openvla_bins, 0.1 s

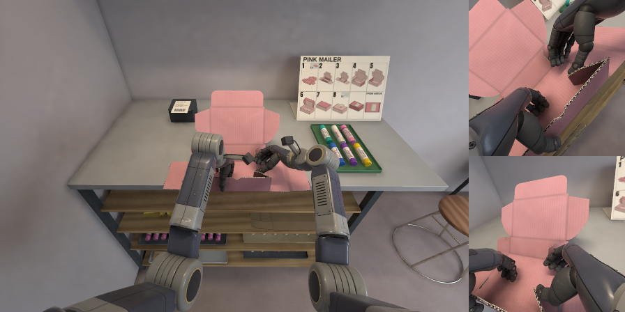R 84 34 748, -71 52 48, 0 -67 74, 40, tips 15 20 124, 21 76 125, 4 76 125, -12 78 122, -27 80 109. L -29 85 734, -3 82 57, -25 54 -80, 60, tips 15 -6 124, 21 -83 125, 4 -80 125, -12 -76 122, -28 -78 109. Base. Head 0 42. Camera 1427, 0 -74 -67

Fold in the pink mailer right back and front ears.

138 127 126 128 132 131 116 128 128 128 128 128 128 128 128 128 128 128 128 128 128 128 128 128 128 128 128 128 152 128 128 128 128 128 128 128 128 128 128 128 128 128 128 128 128 128 128 128 128
